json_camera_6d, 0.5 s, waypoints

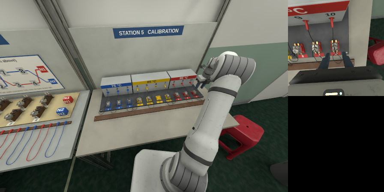R 468 -73 813, -1 64 77, 98 -13 12, 40. Base. Head 5 46. Camera 637, 0 -69 -72
{"arm": {"position": [0.468, -0.073, 0.813], "rotation": [-0.180, -0.756, 0.630, 0.984, -0.131, 0.124], "gripper": 0.040}, "base": [0.000, 0.000, 0.000], "head": [0.089, 0.808]}

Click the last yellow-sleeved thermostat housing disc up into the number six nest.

{"arm": {"position": [0.502, 0.062, 0.723], "rotation": [-0.181, -0.711, 0.680, 0.983, -0.134, 0.122], "gripper": 0.040}, "base": [0.000, 0.000, 0.001], "head": [0.089, 0.808]}
